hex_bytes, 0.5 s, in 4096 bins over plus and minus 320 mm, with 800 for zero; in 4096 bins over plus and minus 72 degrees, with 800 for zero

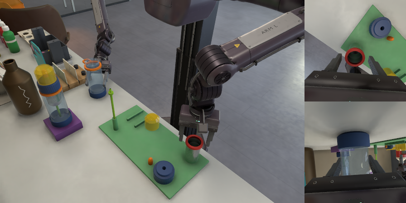R -253 588 816, -5 34 -94, 100 0 -5, 70. L 141 543 453, 0 100 0, -97 0 24, 75. Base. Camera 1454, 1 65 76, 100 -1 0

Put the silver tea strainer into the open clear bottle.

8008008008008008007428008027F38008008008D7800800800
